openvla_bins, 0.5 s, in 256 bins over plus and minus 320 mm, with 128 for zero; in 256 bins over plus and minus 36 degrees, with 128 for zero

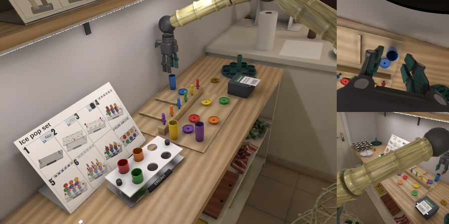R 12 -246 1412, 8 81 58, 57 -51 64, 56. Base. Camera 1616, -8 -81 -58

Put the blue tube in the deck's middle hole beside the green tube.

131 143 137 128 128 128 127 128 128 128
